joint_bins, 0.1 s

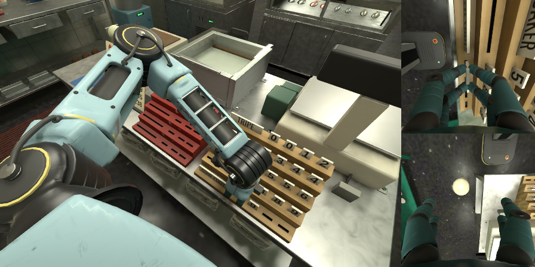R joints 10 117 2 106 -60 95 105, 376 -426 339, 0 0 -100, 0 100 0, 112, tips 19 -66 131, 19 66 131, -19 66 131, -19 -66 131. L joints 99 35 -117 132 -112 71 101, 351 90 85, 20 1 -98, 98 0 20, 0, tips 19 7 131, 19 -9 131, -19 -6 130, -19 5 130. Torso joints 803. Base. Head 39 50. Camera 113 46 599, 50 40 -77, 63 -78 0

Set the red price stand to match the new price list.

128 128 128 128 128 128 128 255 128 128 128 128 128 128 128 128 128 128 128 128 135 142 129 128 136 131 112 0 128 128 128 128 128 128 128 128 128 128 128 128 128 128 128 128 128 128
